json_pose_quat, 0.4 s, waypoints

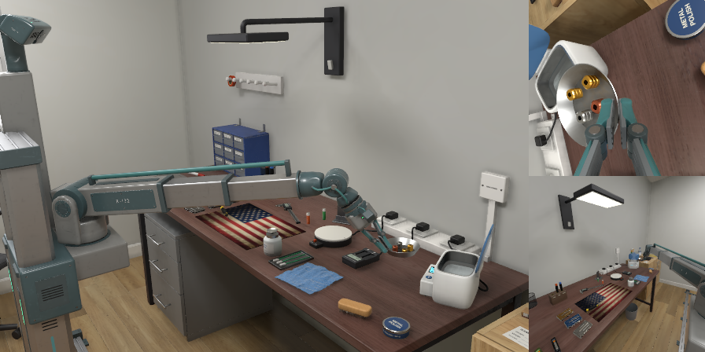R 703 -703 184, 40 -45 -80, -82 20 -53, 5. Base. Camera -274 -1611 786, 52 81 -28, 84 -55 -3
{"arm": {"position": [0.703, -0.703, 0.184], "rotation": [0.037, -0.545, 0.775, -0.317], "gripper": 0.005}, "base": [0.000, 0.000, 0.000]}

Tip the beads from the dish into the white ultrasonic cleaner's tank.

{"arm": {"position": [0.703, -0.701, 0.185], "rotation": [0.037, -0.545, 0.774, -0.319], "gripper": 0.000}, "base": [0.000, -0.023, 0.000]}
